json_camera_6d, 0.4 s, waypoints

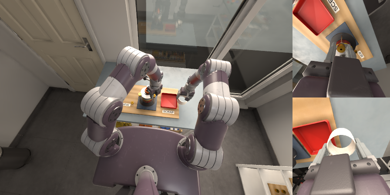R 304 3 896, 0 49 87, 99 11 -6, 84. L 57 -15 805, 1 49 87, -81 51 -28, 33. Base. Head 7 60. Camera 885, 0 -49 -87
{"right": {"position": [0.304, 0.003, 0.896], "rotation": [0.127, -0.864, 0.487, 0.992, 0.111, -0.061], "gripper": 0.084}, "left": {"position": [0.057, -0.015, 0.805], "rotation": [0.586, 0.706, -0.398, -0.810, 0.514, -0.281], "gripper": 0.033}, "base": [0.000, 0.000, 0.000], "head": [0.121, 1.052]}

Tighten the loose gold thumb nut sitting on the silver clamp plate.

{"right": {"position": [0.304, 0.003, 0.896], "rotation": [0.121, -0.863, 0.490, 0.993, 0.104, -0.061], "gripper": 0.074}, "left": {"position": [0.057, -0.016, 0.804], "rotation": [0.999, -0.037, 0.013, 0.039, 0.871, -0.490], "gripper": 0.033}, "base": [0.000, -0.001, 0.001], "head": [0.121, 1.052]}
